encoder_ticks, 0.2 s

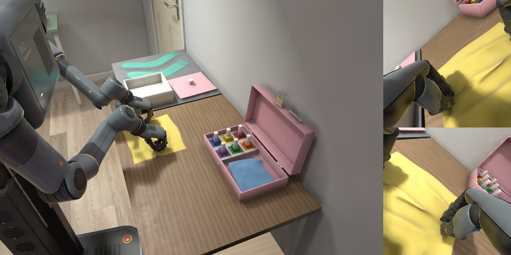R joints 12 0 -75 76 -25 -66 78, 368 156 17, -1 1 -100, 98 17 -1, 0, tips 17 38 123, 24 51 125, 6 49 124, -13 40 64. L joints -28 58 -34 109 -21 -34 84, 338 335 17, 1 0 -100, -98 -18 -1, 0, tips 17 -35 123, 23 -47 124, 6 -44 121, -13 -40 63. Torso joints 792. Base. Camera 378 -701 793, 12 77 -63, 98 -19 -5
2185,2050,1191,2907,1766,1297,2936,0,17,38,123,24,51,125,6,49,124,-13,40,64,1726,2706,1656,3289,1807,1659,3004,0,17,-35,123,23,-47,124,6,-44,121,-13,-40,63,792,0,0,2048

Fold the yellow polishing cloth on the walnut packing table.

2183,2053,1194,2922,1768,1284,2927,0,20,68,109,23,34,117,6,36,116,-13,40,61,1720,2715,1660,3304,1814,1652,3002,0,21,-62,110,22,-33,116,6,-36,116,-13,-40,60,792,0,0,2048
